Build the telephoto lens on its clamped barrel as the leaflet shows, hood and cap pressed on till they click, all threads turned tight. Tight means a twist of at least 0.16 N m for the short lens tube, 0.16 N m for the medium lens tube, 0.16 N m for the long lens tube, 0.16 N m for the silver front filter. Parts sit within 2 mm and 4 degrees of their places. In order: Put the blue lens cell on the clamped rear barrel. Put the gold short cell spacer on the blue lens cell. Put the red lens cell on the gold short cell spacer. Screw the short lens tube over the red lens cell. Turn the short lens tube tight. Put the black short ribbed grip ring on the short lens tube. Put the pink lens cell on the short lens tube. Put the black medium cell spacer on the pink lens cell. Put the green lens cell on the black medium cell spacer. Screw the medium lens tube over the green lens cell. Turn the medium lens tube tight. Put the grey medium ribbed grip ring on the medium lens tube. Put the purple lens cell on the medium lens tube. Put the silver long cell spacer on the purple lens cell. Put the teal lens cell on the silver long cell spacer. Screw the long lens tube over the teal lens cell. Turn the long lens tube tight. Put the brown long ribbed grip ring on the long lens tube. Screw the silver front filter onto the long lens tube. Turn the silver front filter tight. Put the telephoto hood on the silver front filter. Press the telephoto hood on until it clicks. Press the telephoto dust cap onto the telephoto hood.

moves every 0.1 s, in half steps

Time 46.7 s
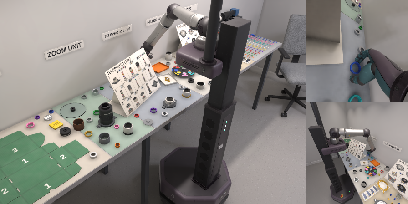C535 R474762713500600500410500455054t515512624i523582625m506582625r490540566l479539560e538638698

hold
Rt500513500i500488500m500488500
hold
Rt500513500i500488500m500488500
Rt500501500i500501500m500500499
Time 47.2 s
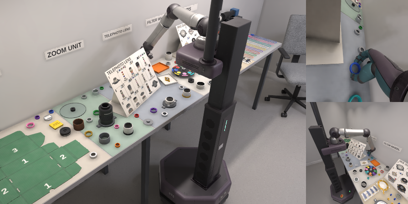C535 R474762713500600500410500455038t515520625i524572626m506573626r490540566l479539560e538638698

Rt500507498i500499499m500498498r500500498l500500499
Rt501513497i499497499m500496498r500500497l501500497
R502488498t501514497i499494499m500493499
R502466498t501514497i499492498m500492498r500500497
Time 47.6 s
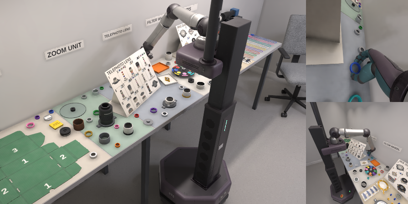C535 R474762713500600500410500455037t515521624i524573625m506574625r490540564l479539557e538638698

R504430496i499492499m500491498r500500497l501500497
R510392493
R519362489r500500497
R525346483r500501497l500500498e527354485
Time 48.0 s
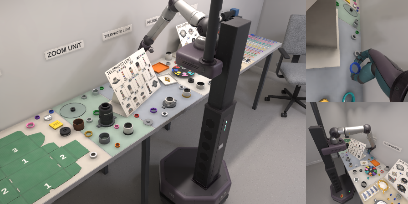C535 R475747712500600500410500456037t515521624i524572626m506574625r490540561l479539555e541624699

R527338479e527350473
R527336479r500501497l500500498e528352461
R527334479e533358452
R527334477498498500500e533366442
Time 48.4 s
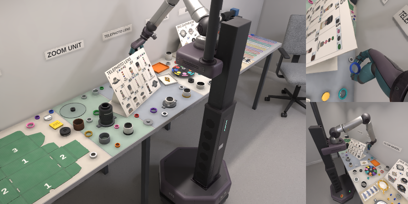C535 R479721709500600501410500456037t515521624i524572626m506573625r490541558l479539553e546599694

R529336476r500501499l500501499
R533336476498496500500
R550362463500494498500
R579406442500490498500r499501499l500501499
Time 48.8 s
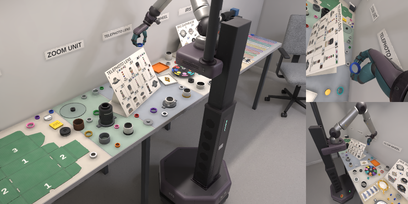C535 R484694705499600500411499454037t515521624i524572626m506573625r490542557l478540552e554578682

R598474425500488498500
R602542425498488500500
R592596433498490500500e534528538
R579626440498492500500
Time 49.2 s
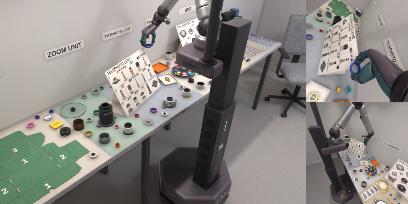C535 R499696694500600500414500448037t515521624i524572626m506573625r490542556l478541551e563573680

R571638446500492500500
R569642446500492500500
R569640448500492500500
R567636450500492500500
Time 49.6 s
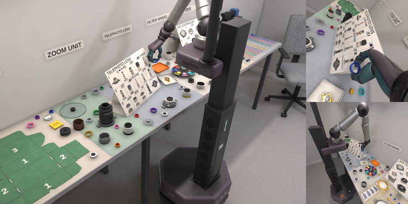C535 R511719685500600500417500445037t515521624i524572626m506573625r490542556l478541551e568588693

R554618457500494500500
R540590468e528588544
R523560479500496500500
R513534489
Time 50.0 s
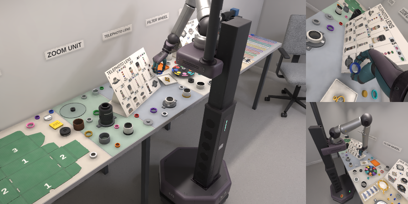C535 R518736679500600499418500442037t515521624i524572626m506573625r490542556l478541551e573604702

R506518494
hold
hold
hold
hold
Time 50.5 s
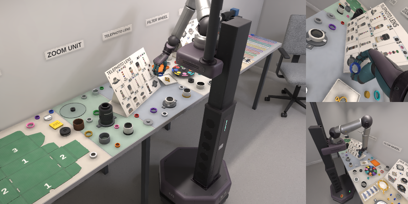C535 R519738679500600499419500442037t515521624i524572626m506573625r490542556l478541551e573606703

B494503500
B483510501
B470518501
B460524502
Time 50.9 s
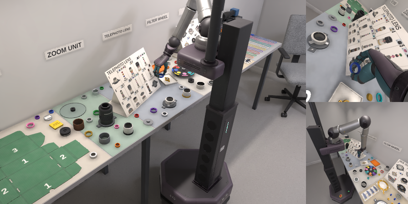C535 R521739672500600499419499441037t515521624i524572626m506573625r490542556l478541551e575606696

B452528502
B448530502
B447531502
B449530502
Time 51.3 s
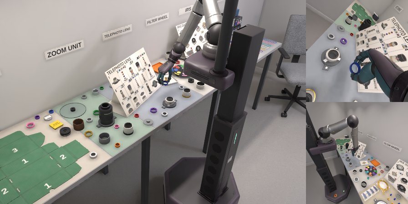C535 R527738647500600499419500441037t515521624i524572626m506573625r490542556l478541551e581606671

B454527502
B462523502
B472517501
B484510500
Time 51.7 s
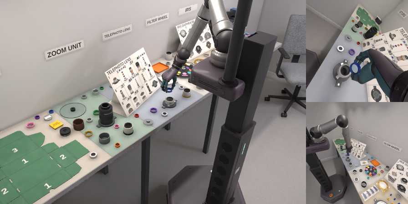C535 R532738627500600500420500441037t515521624i524572626m506573625r490542556l478541551e586606652

hold
hold
hold
hold
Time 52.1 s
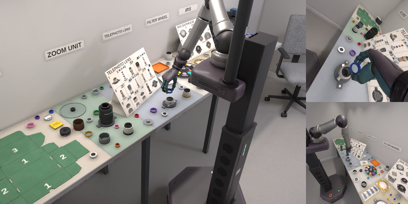C535 R532739627500600499420500441037t515521624i524572626m506573625r490542556l478541551e586606651

hold
R508526498 B500500500
R512550501
R514552503
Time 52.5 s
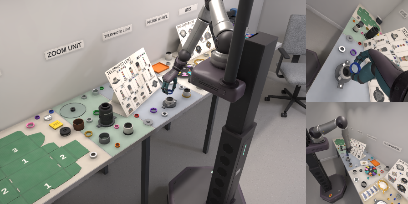C535 R533742627500600500420500441037t515521624i524572626m506573625r490542556l478541551e587609652

R508532500
Rt500514497r500501500l500501500
R502504498
hold
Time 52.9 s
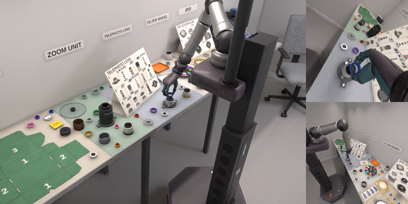C535 R534746627500600499420500441037t515521624i523572626m506573625r490543556l478542551e588614653

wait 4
R500500496
hold
hold
hold
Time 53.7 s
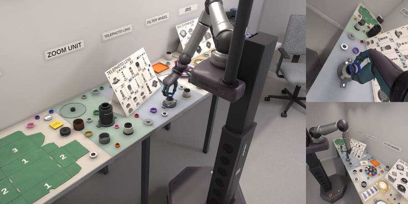C535 R534746627500600499420500441037t515521624i523572626m506573625r490543556l478542551e588614653

R502510494
R504520492498500502500
R504526494
R502524496
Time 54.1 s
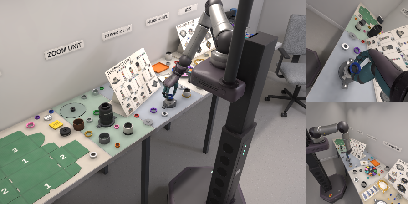C535 R534749626499600499420499441037t515521624i523572626m506573625r490543556l478542551e589617654

R502520498
R500514498
hold
hold
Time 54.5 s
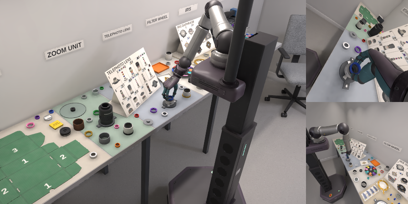C535 R534752626499600498420498441037t515521624i523572625m506573625r490543556l478542551e589620655

hold
R502502498500502500500t501511499i500495499m500495499
R502500498t500504500i500498500m500498500
R500498498500504500500t500499500i500501500m500501500
R500490498t500497500i500504500m500503500
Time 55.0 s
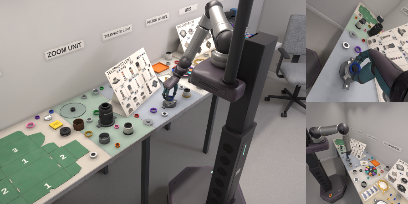C535 R534752626499600498419498441039t514519625i524572626m506574626r490543556l478542551e589620655

R498476496500500500500t500495500i500505500m500505500
R493462488t501492500i500509500m500508500r500498503l501498503
R464456460500502500500t501494500i500507500m500506500r500499503l501497504
R434460428500508500500t501497500i500504500m500503500r500498506l500499504
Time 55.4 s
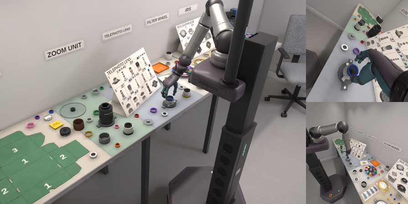C535 R532747624499600498419498442054t515512625i524581626m506581626r490542558l478540553e589616654

R407468401500514500500l501498503
R394474388502516500500l501498503
R388478384502520500500r500500502l501499503e475580511
R386480384502520500500r500500502e470602508
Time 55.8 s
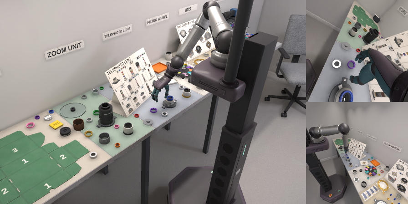C535 R516743607500600499414499449055t515512625i524582626m506582626r490541563l479538557e585623655

R382480386500522500500r500500502e460622502
R382480388500522500500r500500502l500500501e444626493
R380480389500522500500r500500502l500500501e421620480
R378480391500522502500e402608467
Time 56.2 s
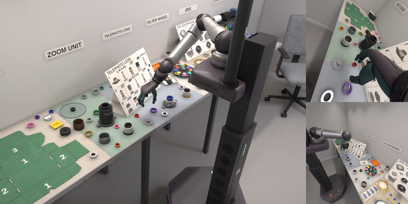C535 R496740589500600499409500460055t515512625i524581626m506582626r490541565l478539559e576642654

R376478393502524502500e386590456
R373478397502526502500e375578441
R371476401502526502500e370560431
R369476405500526500500e368546419
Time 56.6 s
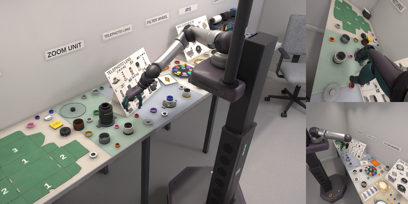C535 R475736572500600500404500473055t515512625i524581626m506582626r490541566l478539559e556655646

R365476409500528500500e369532409
R362478413500530500500e373524399
R360490420502532502500e380520389
R358504428502532502500e388520380
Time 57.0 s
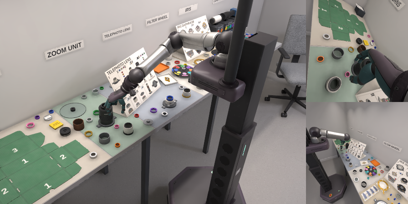C535 R452733558501600500401501489055t515512625i524581626m506582626r490541566l478539559e535659630

R359534442502532502500e403526373
R364560455500528502500e417534365
R375582469500520502500e433538366
R389588482e449538371
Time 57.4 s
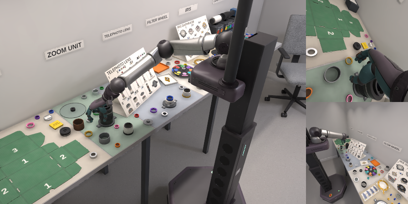C535 R430741549501600500400501505055t515512625i524581626m506582626r490541566l478539559e520664608

R416580493e466534394
R444562499
R472540504
R488522505
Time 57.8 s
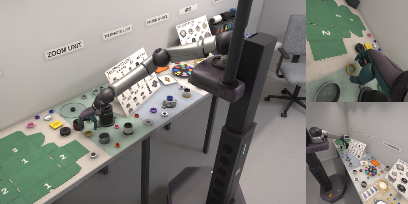C535 R418753548501600500400501507055t515512625i524581626m506582626r490541566l478539559e515669594

R496510504
hold
hold
hold
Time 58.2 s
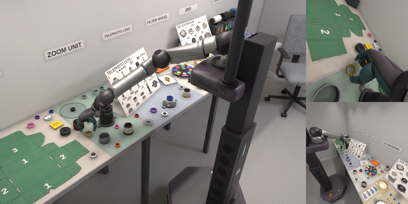C535 R417755548500600500400500507055t515512625i524581626m506582626r490541566l478539559e515669593

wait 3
R504496502
hold
hold
R504496500
hold
hold
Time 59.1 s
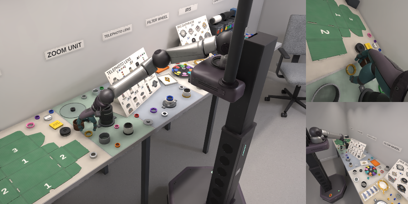C535 R417754548500600500400500507055t515512625i524581626m506582626r490541566l478539559e515669593

hold
Re494488496
Re490478495
Re486472493
R504502500e486474491
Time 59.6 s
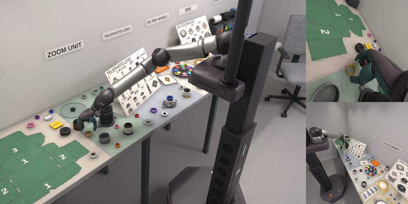C535 R418754548500600500400500507055t515512625i524581626m506582626r490541566l478539559e514666593

R504520498
R504542496
R502544496
R502534498
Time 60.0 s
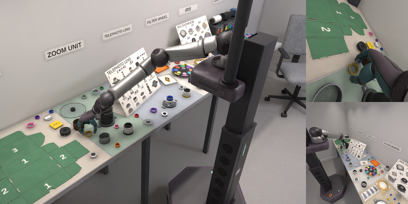C535 R418759548500600500400500507055t515512625i524581626m506582626r490541566l478539559e513667590

R502518498
R504506500
hold
hold
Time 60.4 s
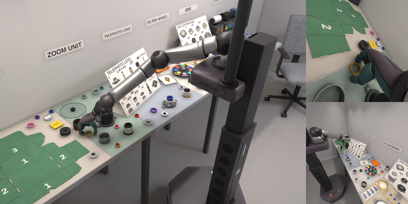C535 R418762548500600500400500507055t515512625i524581626m506582626r490541566l478539559e513668588

Rt500506500i500494500m500494500
Rt500512500i500488500m500488500
Rt500512500i500488500m500488500
Rt500511500i500488500m500488500
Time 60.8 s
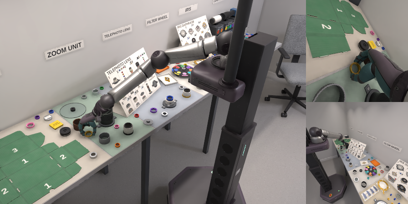C535 R418762548500600500400500507038t515519625i524572626m506573626r490541566l478539559e513668588

Rt500502499i500498499m500499499
Rt500508498i499497499m500497498r500500499l501501499
Rt501515496i499496498m500496497r500500497l501501497
Rt501516497i499494499m500494498
R504494500t501516497i499492498m500492498r500500497
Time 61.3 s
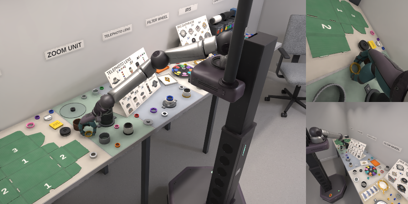C535 R418762548500600500400500507037t515520624i524572626m506573625r490541564l479540557e513668588

R504478500r500500497l501500498
R510456503i499491498l500500498
R530424508500502500500t501515497r500500497l500500498
R555398513500504500500l500500498e511440593
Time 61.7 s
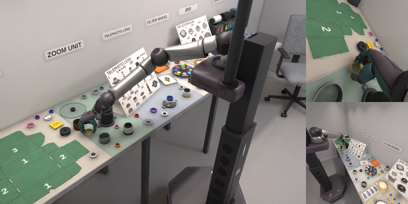C535 R419757548500600500400500507037t515520624i524571625m506572625r490541561l479540554e513664593

R579382520500508500500r500501497l500501498e522432609
R597380523500514500500e530434608
R613390526500520500500e537440600
R627406529500526500500r500501498l500501498e541450590
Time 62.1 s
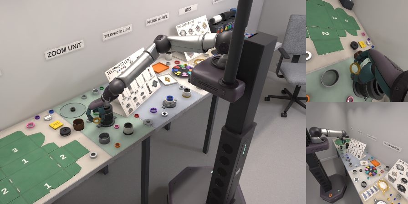C535 R433738551499600500401499513037t515520624i524571625m506572625r490541558l478541553e518654611

R638432533500530498500e546468581
R644460534500532498500e548486571
R638504533500530498500
R625540529500526498500
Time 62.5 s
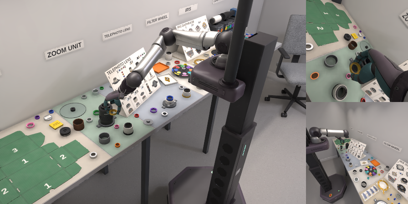C535 R455730557499600500405499530037t515520624i524571625m506572625r490542556l478541551e526650623

R597556521500522498500
R569548514500516500500
R542532508e514528505
R526518505
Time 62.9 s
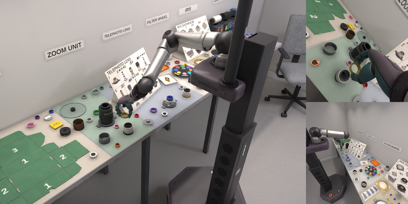C535 R467738560499600500408500540037t515520624i524571625m506572625r490542556l478541551e530655626

hold
hold
hold
hold
B500498500
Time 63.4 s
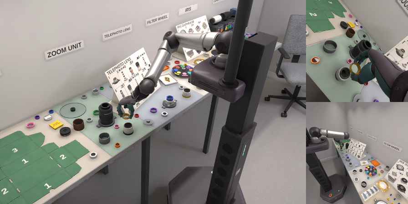C535 R469740560500600500408500540037t515520624i524571625m506572625r490542556l478541551e530656627

B500491500
B500480500
R506496504500502500500 B499468500
R506496504 B499459500
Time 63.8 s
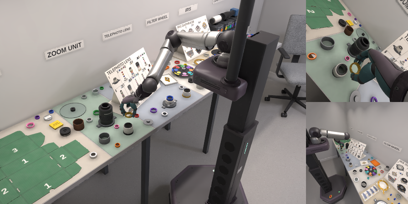C535 R474740565500600500408500540037t515520624i524571625m506572625r490542556l478541551e536656632

B499451500
B499444500
B499438500
B499435500
